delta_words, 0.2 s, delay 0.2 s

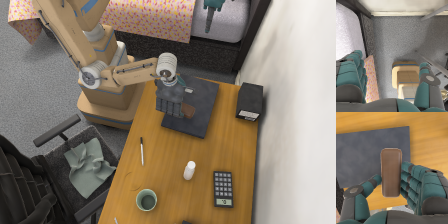R 36 945 527, 15 99 -7, -42 0 -91, 54, tips 0 -43 180, 43 37 183, 14 37 183, -14 37 183, -43 37 183. L 248 960 1125, 0 100 0, -24 0 -97, 156, tips 0 97 180, 43 -93 183, 14 -93 183, -14 -93 183, -43 -93 183. Camera 1055, 0 89 46, 100 0 0

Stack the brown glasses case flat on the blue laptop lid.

R right 59 down 19 away 57 tipnear 1 ccw 6 tipright 1 close 15t500517497i500491498m500491498r500491498l500491498 L right 0 tipaway 0
